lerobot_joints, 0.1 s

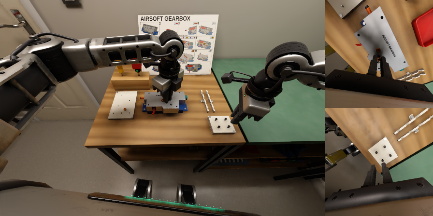R joints 91 60 -95 124 -92 87 -10, 360 -220 102, 0 0 -100, 96 -27 0, 18. L joints 83 17 -87 91 -96 91 -54, 438 21 88, 0 0 -100, 79 -61 0, 11. Torso joints 372. Base. Head 6 52. Camera 115 8 438, 61 6 -79, 11 -99 0
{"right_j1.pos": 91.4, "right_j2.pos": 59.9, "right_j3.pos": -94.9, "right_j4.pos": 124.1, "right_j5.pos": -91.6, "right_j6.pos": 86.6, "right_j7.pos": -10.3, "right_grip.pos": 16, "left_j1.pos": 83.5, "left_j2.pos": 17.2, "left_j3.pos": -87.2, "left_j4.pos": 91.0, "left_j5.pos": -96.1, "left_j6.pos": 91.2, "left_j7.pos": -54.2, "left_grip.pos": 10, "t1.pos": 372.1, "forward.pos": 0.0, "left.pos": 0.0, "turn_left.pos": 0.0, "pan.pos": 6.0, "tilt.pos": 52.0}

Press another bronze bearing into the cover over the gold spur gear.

{"right_j1.pos": 91.5, "right_j2.pos": 59.9, "right_j3.pos": -94.9, "right_j4.pos": 124.1, "right_j5.pos": -91.6, "right_j6.pos": 86.6, "right_j7.pos": -10.3, "right_grip.pos": 16, "left_j1.pos": 83.1, "left_j2.pos": 17.3, "left_j3.pos": -87.4, "left_j4.pos": 91.1, "left_j5.pos": -96.5, "left_j6.pos": 90.9, "left_j7.pos": -54.2, "left_grip.pos": 0, "t1.pos": 372.1, "forward.pos": 0.0, "left.pos": 0.0, "turn_left.pos": 0.0, "pan.pos": 6.0, "tilt.pos": 52.0}
